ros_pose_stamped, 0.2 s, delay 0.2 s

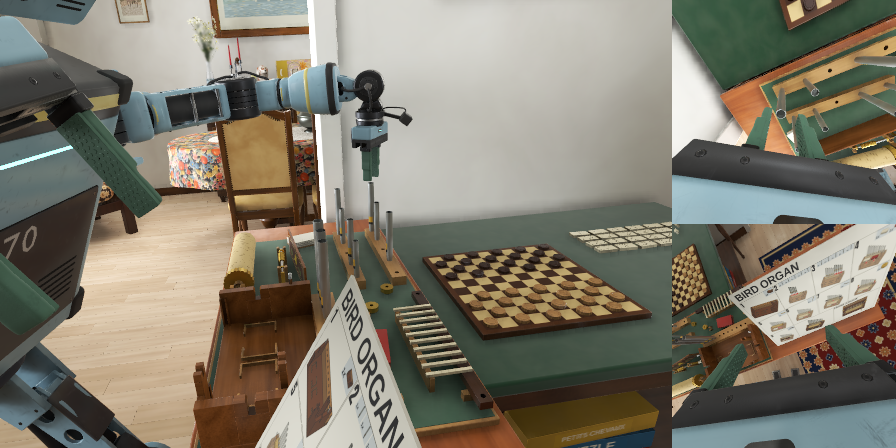R 402 -294 365, 49 11 -87, 3 -99 -11, 110. L 560 532 185, -1 0 -100, -40 -92 0, 34. Base. Camera 561 -511 453, -8 93 -36, 100 7 -5
right_pose: {position: {x: 0.4018, y: -0.2938, z: 0.3649}, orientation: {x: -0.966, y: 0.001, z: -0.254, w: 0.055}}
right_gripper: {position: 0.1100}
left_pose: {position: {x: 0.5599, y: 0.5325, z: 0.1853}, orientation: {x: 0.979, y: -0.202, z: -0.003, w: 0.001}}
left_gripper: {position: 0.0337}
base: {forward: 0.0000, left: 0.0000, turn_left: 0.000}

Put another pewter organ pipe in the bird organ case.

right_pose: {position: {x: 0.4015, y: -0.2942, z: 0.3648}, orientation: {x: -0.966, y: 0.001, z: -0.254, w: 0.055}}
left_pose: {position: {x: 0.5609, y: 0.5361, z: 0.1804}, orientation: {x: 0.981, y: -0.196, z: -0.001, w: -0.001}}
base: {forward: -0.0001, left: -0.0001, turn_left: 0.000}
